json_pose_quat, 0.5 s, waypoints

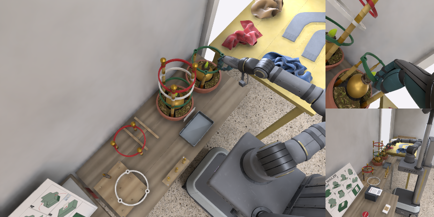R 446 -260 209, 33 -1 -94, 94 -1 33, 3, tips 13 31 104, 19 46 106, 6 48 105. Base. Camera 255 350 1106, 27 -28 -92, -75 -66 -2
{"arm": {"position": [0.446, -0.260, 0.209], "rotation": [0.119, 0.702, 0.692, 0.117], "gripper": 0.003, "thumb": [0.013, 0.031, 0.104], "index": [0.019, 0.046, 0.106], "middle": [0.006, 0.048, 0.105]}, "base": [0.000, 0.000, 0.000]}

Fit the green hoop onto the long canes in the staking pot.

{"arm": {"position": [0.445, -0.261, 0.202], "rotation": [0.118, 0.703, 0.691, 0.117], "gripper": 0.000, "thumb": [0.015, 0.043, 0.100], "index": [0.018, 0.039, 0.103], "middle": [0.005, 0.042, 0.102]}}
